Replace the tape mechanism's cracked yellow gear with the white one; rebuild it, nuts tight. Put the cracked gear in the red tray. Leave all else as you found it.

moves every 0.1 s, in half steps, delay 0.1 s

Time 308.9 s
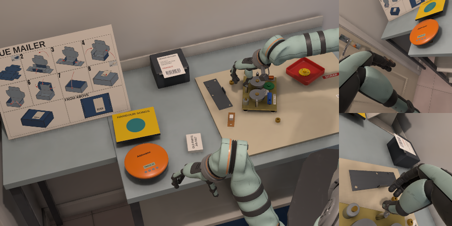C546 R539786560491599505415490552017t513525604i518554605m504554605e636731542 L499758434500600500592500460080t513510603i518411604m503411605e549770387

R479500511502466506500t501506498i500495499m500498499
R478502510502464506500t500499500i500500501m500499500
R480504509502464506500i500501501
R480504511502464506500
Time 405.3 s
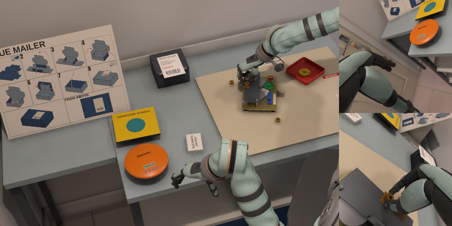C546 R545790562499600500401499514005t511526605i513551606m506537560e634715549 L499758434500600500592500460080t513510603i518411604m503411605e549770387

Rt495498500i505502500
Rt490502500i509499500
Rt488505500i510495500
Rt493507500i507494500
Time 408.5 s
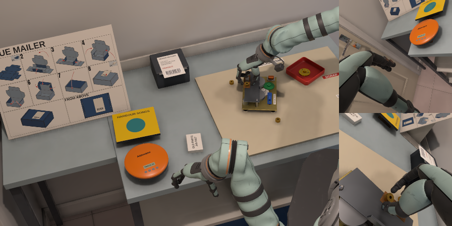C546 R545789562499600500401499514012t513522604i513556605m506537562e634715549 L499758434500600500592500460080t513510603i518411604m503411605e549770387

R499482498500506500500
R498484501500512500500
R494482506500520500500
R489484512500528500500
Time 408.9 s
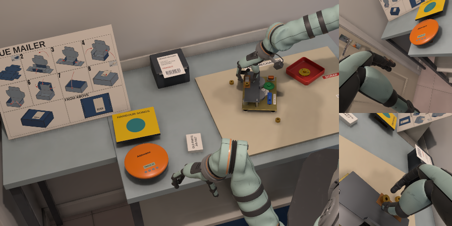C546 R545787562499600500402499519013t513522604i513556605m506537562e634713549 L499758434500600500592500460080t513510603i518411604m503411605e549770387

R484488516500532500500
R484490520502536499500
R482492523502536499500
R482494521501536502500
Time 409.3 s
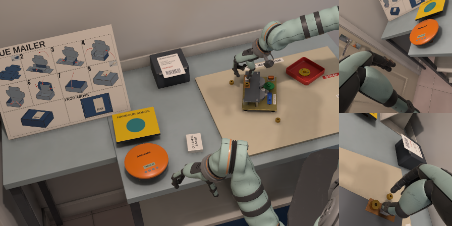C546 R542784566500600500409500541013t513522604i513556605m506537562e632716549 L499758434500600500592500460080t513510603i518411604m503411605e549770387

R482496523501536502500
R484500522502536499500
R484504520502536499500
R485508518500536500500
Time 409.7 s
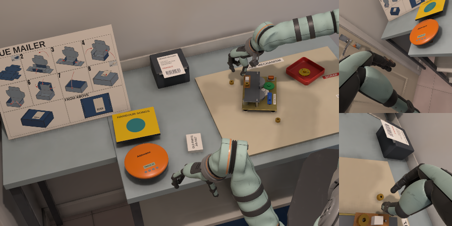C546 R538785572500600500424500565013t513522604i513556605m506537562e627722548 L499758434500600500592500460080t513510603i518411604m503411605e549770387

R486514515500536500500
R489520512502536499500
R492522509502536499500
R495524504502536499500
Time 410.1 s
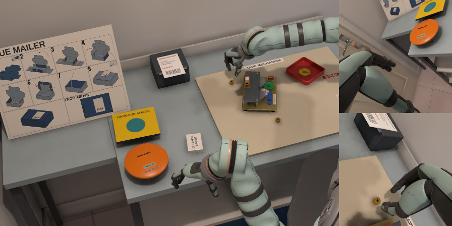C546 R534788576500600500444500583013t513522604i513556605m506537562e620730546 L499758434500600500592500460080t513510603i518411604m503411605e549770387

R498524501502534499500
R500520500500528500500
R500512500500520500500
R501508497502514499500
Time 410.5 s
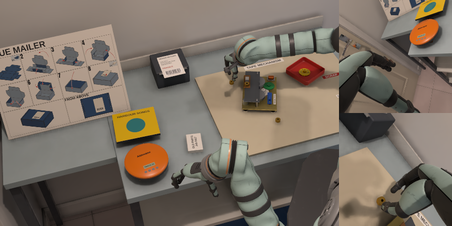C546 R533794577500600500467500594013t513522604i513556605m506537562e614736543 L499758434500600500592500460080t513510603i518411604m503411605e549770387

hold
R501498497500502500500
hold
hold
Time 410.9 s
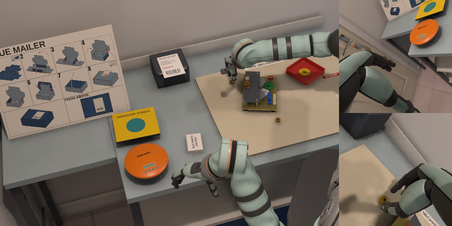C546 R533796577500600500473500596013t513522604i513556605m506537562e613738542 L499758434500600500592500460080t513510603i518411604m503411605e549770387

R501506497501500502500
R502518499
R502518499
R501512497
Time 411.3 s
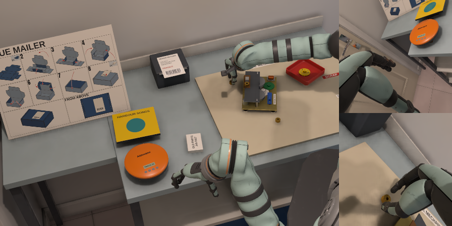C546 R534799577500600500473500596013t513522604i513556605m506537562e612739541 L499758434500600500592500460080t513510603i518411604m503411605e549770387

R501506497
hold
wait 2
Rt500505500i500495500
R501494497
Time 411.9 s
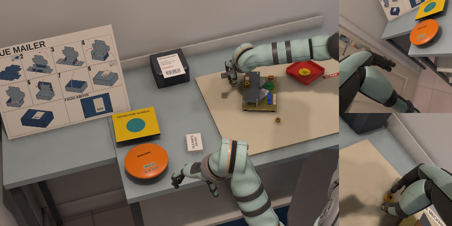C546 R534801577500600500473500596013t513522604i513556605m506537562e612740541 L499758434500600500592500460080t513510603i518411604m503411605e549770387

Ri500494500
Rt500504500i501494500
Rt500504500i501494500
Rt500503499i501496498
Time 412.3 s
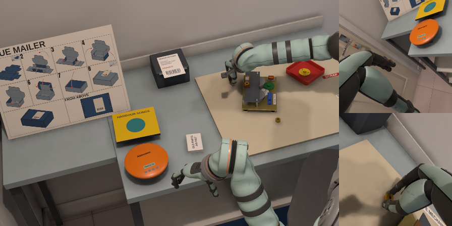C546 R534800577500600500473500596006t513526604i513551606m506537562e612740541 L499758434500600500592500460080t513510603i518411604m503411605e549770387

Rt500507498i501493497m500499498
Rt501511496i502490495m500500497
Ri501491497
Rt501511497i501490497m500500497
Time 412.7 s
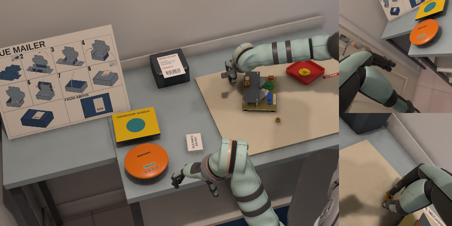C546 R534800577500600500473500596004t513526604i514549605m506537561e612740541 L499758434500600500592500460080t513510603i518411604m503411605e549770387

R503492495m500500497
R503486495i502489496
R501484497500496500500
R500488500500490500500m500500497
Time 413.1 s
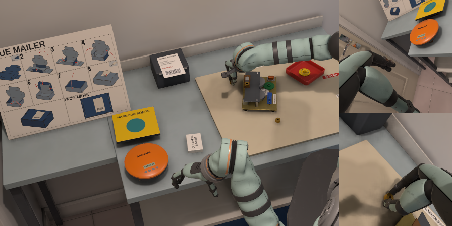C546 R534799577500600500473500596004t513527604i513550605m506537557e613739541 L499758434500600500592500460080t513510603i518411604m503411605e549770387

R501488497500484500500
R501484497500478500500
R501480497501470502500i501490497m500500498
R503478497501466502500
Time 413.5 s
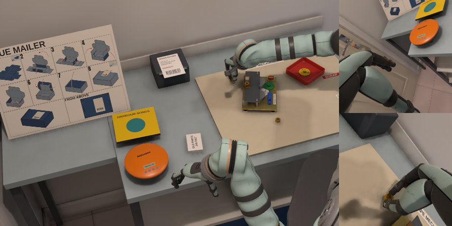C546 R534797577500600500462500593004t513527604i513549605m506537554e615737543 L499758434500600500592500460080t513510603i518411604m503411605e549770387

R503478497500464500500
R504478499500464500500
R504478499500464500500
R506478498500464500500
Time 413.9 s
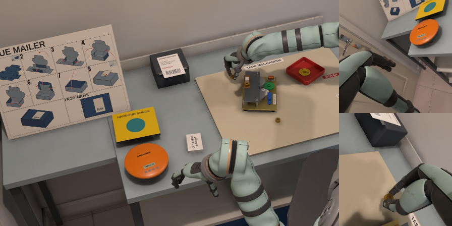C546 R534793577499600500439499579004t513527604i513549606m506537553e620731545 L499758434500600500592500460080t513510603i518411604m503411605e549770387

R508480497500464500500
R508480497500464500500
R508480497500464500500
R509480497500464500500
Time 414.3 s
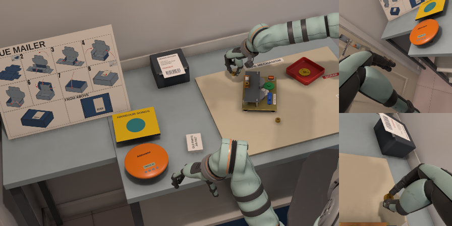C546 R535789577500600500419500559004t513527604i513549606m506537553e624724548 L499758434500600500592500460080t513510603i518411604m503411605e549770387

R512480498500464500500
R512482498500462500500
R514484497500462500500
R516486497500464500500
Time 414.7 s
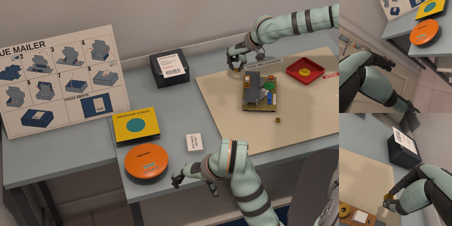C546 R537786577499600500406499535004t513527604i513549606m506537553e626718549 L499758434500600500592500460080t513510603i518411604m503411605e549770387

R516486499500464500500
R518488498500464500500
R518490496502462499500
R518492496502462499500
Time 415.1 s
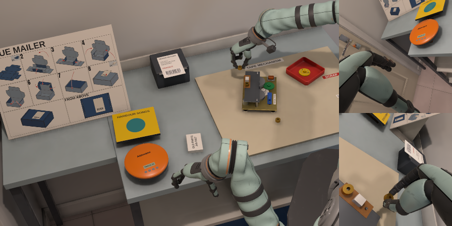C546 R541784577499600500400499508004t513527604i513549606m506537553e628717549 L499758434500600500592500460080t513510603i518411604m503411605e549770387

R518492498500464500500
R518494498499464498500
R518496496500462500500
R518496498500462500500
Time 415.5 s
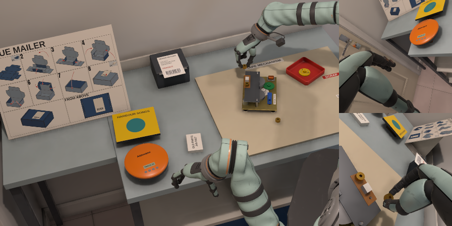C546 R545783577500600500402500480004t513527604i513549606m506537553e627720549 L499758434500600500592500460080t513510603i518411604m503411605e549770387

R520498497500464500500
R520498497500464500500
R520498497502464499500e480500503
R518498498502464499500
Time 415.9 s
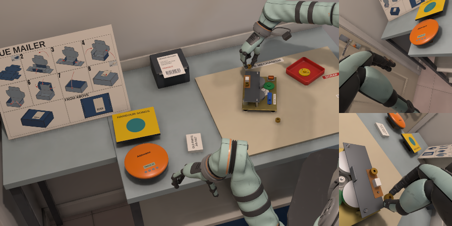C546 R549783577499600500412499453004t513527604i513549606m506537553e625722548 L499758434500600500592500460080t513510603i518411604m503411605e549770387

R518498498499464498500
R518500496499464498500
R518502496502464499500
R518504498502464499500t502511496m500501499
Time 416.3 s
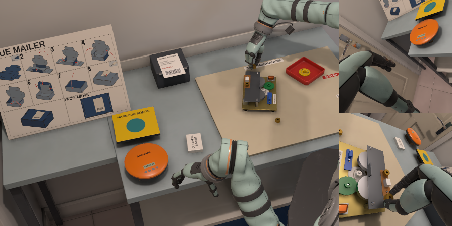C546 R553784577499600500428499430004t513527604i513549606m506537553e620723548 L499758434500600500592500460080t513510603i518411604m503411605e549770387

R516504499500466500500
R511506496499472498500
R507506496501478497500
R501508497502486499500
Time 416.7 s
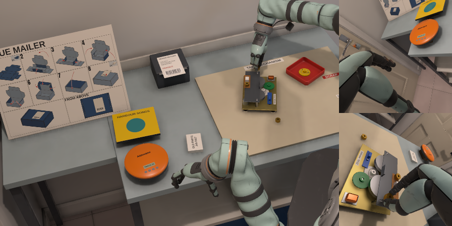C546 R556786577499600500448499415004t514527604i513550606m506538552e614724548 L499758434500600500592500460080t513510603i518411604m503411605e549770387

R501506497500494500500
R501500497500498500500
hold
hold
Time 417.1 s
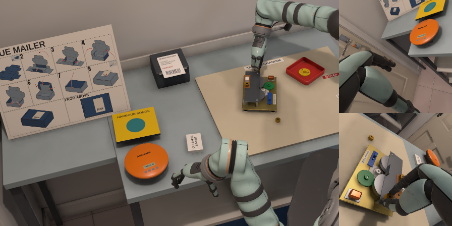C546 R556788577499600500454500411004t514528604i513550606m506538552e611725548 L499758434500600500592500460080t513510603i518411604m503411605e549770387

R501498496
R498500494
R499500496
Rt500510497i502489496
hold
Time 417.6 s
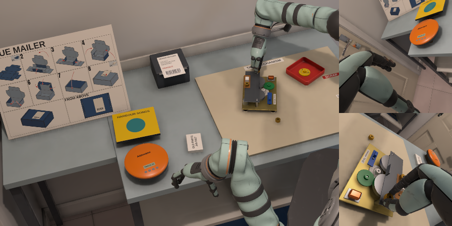C546 R556788577499600500454500411004t514528604i513550606m506538552e611726548 L499758434500600500592500460080t513510603i518411604m503411605e549770387

hold
R501498496
R501500496499500498500
R501500497
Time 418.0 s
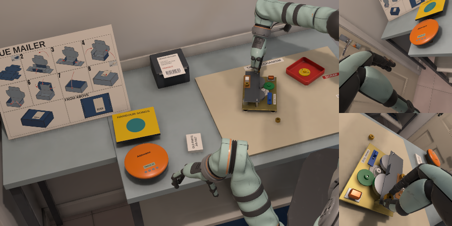C546 R556789577499600500454500411004t513527604i513550605m506538552e611726548 L499758434500600500592500460080t513510603i518411604m503411605e549770387

R501500497
R501500496
hold
hold
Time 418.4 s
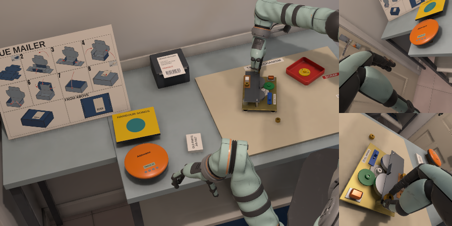C546 R556789577500600500454500411004t513526604i513549605m506538552e610726547 L499758434500600500592500460080t513510603i518411604m503411605e549770387

R501498497500504500500
R501498497500510500500
R504498499502528499500
R506498500502550499500
R506498500501574502500
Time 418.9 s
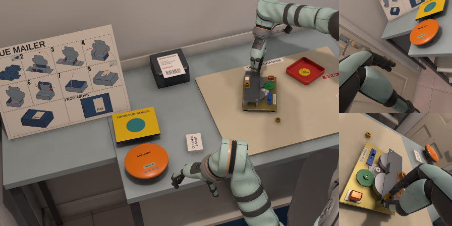C546 R556789577501600500445500417004t513527604i513549605m506538552e614726548 L499758434500600500592500460080t513510603i518411604m503411605e549770387

R504498501501592502500
R506498500500602500500t503510497e588462498
R506498498501600502500
R504500499501586502500
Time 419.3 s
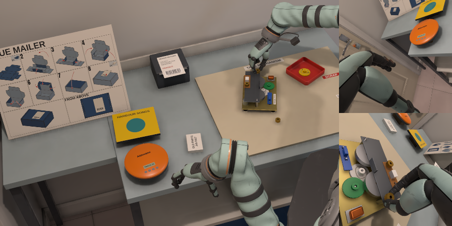C546 R556789577501600500406501467004t512528604i513551606m506538552e632721547 L499758434500600500592500460080t513510603i518411604m503411605e549770387

R503498497501570502500e515438508
R503498497502562499500
R504500494500560500500
R504500492499560503500e515512495
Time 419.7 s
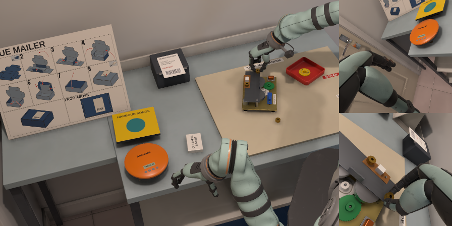C546 R556789577501600500403501523003t513529604i513551606m506538552e637708549 L499758434500600500592500460080t513510603i518411604m503411605e549769386

R502498493501562502500e530560482
R503498497500570500500
R504496499502586499500t504507498
R503498497502598499500
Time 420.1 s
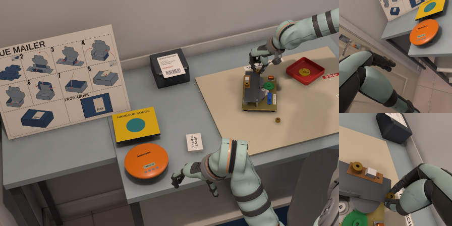C546 R556790577501600499424501565003t513529603i513551606m506538552e640716546 L499758435500600500592500460080t513510603i518411604m503411605e549770387

R501498497503604501500
R499498498502598499500
R501496497502584499500t500508498
R501496497502566499500
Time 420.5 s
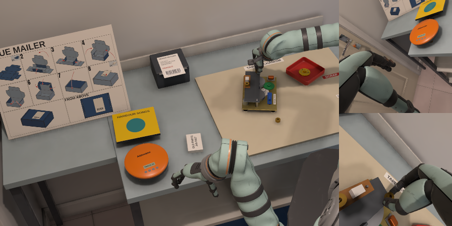C546 R556790577500600499488501599004t515528604i513551606m506538552e632731543 L499758434500600500592500460080t513510603i518411604m503411605e549770387

R501498497502546499500
R501498497501530497500
hold
hold
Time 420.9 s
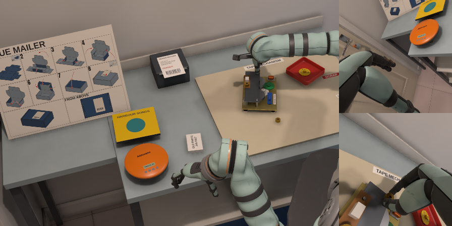C546 R556790577500600500526500597004t514527604i513550605m506538552e624739541 L499758434500600500592500460080t513510603i518411604m503411605e549770387

R501496497500496500500t500509498i501491497
R501496496500490500500t500504499i500496499
R501496496500474500500t500499500i500501500
R501496496500452500500t500498500
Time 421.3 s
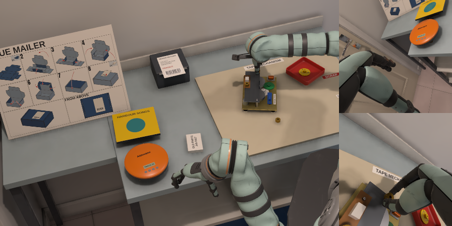C546 R556790577501600500523500597004t514527604i513550606m506538552e624738541 L499758434500600500592500460080t513510603i518411604m503411605e549770387

R503498495501426502500t500498500i500501500
R503498495501408502500t500497500i500501500
R503496495498400501500t500496500i500502500
R501496496498398501500t500498500i500502499
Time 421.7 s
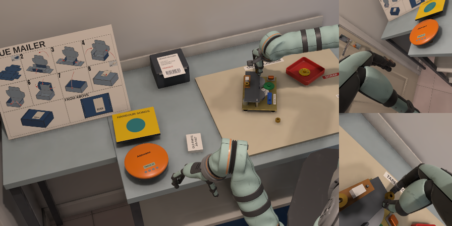C546 R556790577501600500472500596008t514525604i513554606m506538552e635729543 L499758434500600500592500460080t513510603i518411604m503411605e549770387

R501496496498400501500
R501496496498404501500e494420521
R502494499499416503500i501499499
R502490506501432502500
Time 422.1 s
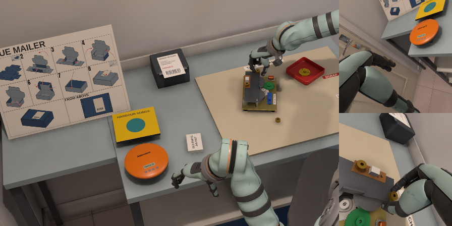C546 R556790576502600500414502550012t514523604i513556605m506538552e639713547 L499758434500600500592500460080t513510603i518411604m503411605e549770387

R500492506501438502500i500501500m500499502e497528497
R501496502500426500500i500501501e496570489
R502496499498410501500t499500500m500499505
R499494496498400501500m499500505
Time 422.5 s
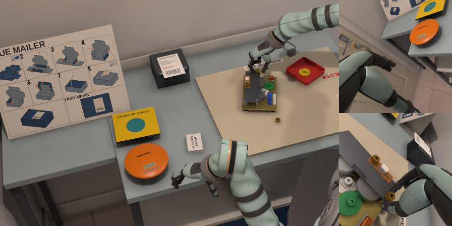C546 R557790577502600501400502500011t514523604i513557605m506537554e637716547 L499759434500600500592500460080t513510603i518411604m503411605e549770387

R496496495498396501500m499500505
R496496495500406500500t499499500i499499500m500500505
R498494494500420500500m500500502
R501494496502440499500m500500502
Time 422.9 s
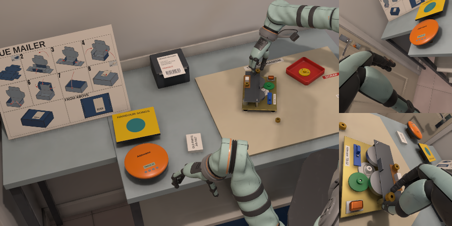C546 R556790577500600500426499432011t513523604i513557606m505537559e622726547 L499758434500600500592500460080t513510603i518411604m503411605e549770387

R501494496501458497500m500500502
R501496497501476497500
R501496497
hold
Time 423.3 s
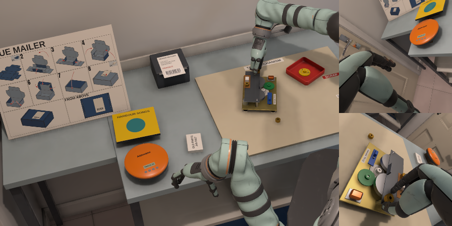C546 R556790577500600500453499412012t513522604i512556606m505537562e611727547 L499758434500600500592500460080t513510603i518411604m503411605e549770387

hold
Ri500498500
Rt500505500i501494500
Ri501493500
R502496499500502500500i501493500
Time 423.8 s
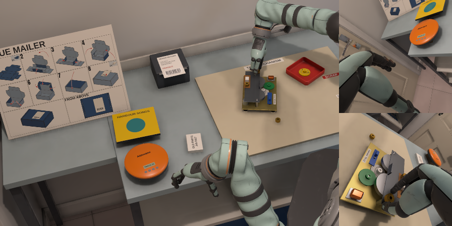C546 R556790577500600500454500411010t513523604i513554606m505537562e611727547 L499758434500600500592500460080t513510603i518411604m503411605e549770387

R502496499500504500500t500499500i501493500
R501498497500506500500t500502499i500495498
R501498497500510500500t501507498i501491496m500500498
R502496499502528499500t501512497i502489495m500500497
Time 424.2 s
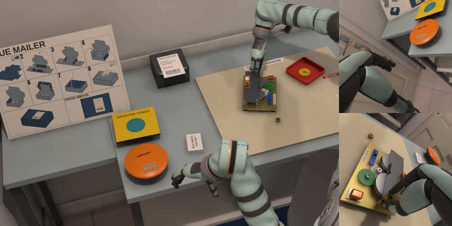C546 R556790577500600500451500413006t513525605i513550607m505537562e611727547 L499758434500600500592500460080t513510603i518411604m503411605e549770387

R503496501502548499500
R504496501500572500500i502489496m500500497
R506496500501592502500t501509497m500500497e594476496
R506496498501602502500
